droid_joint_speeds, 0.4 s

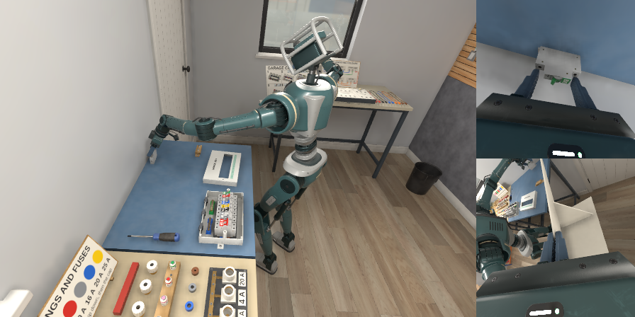R joints 100 81 -72 66 -45 115 -37, 383 -478 381, 8 76 -65, 72 -49 -49, 3. L joints 72 56 -86 61 -120 58 60, 598 541 61, 36 35 -86, -69 72 0, 63. Torso joints 447. Base. Camera -466 1125 847, 51 -64 -58, -75 -65 6

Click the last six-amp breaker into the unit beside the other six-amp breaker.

[0.00, 0.00, 0.00, 0.00, 0.00, 0.00, 0.00, 0.95, 0.00, 0.00, 0.00, 0.00, 0.00, 0.00, 0.00, 0.78, 0.000, 0.000, 0.000, 0.000]
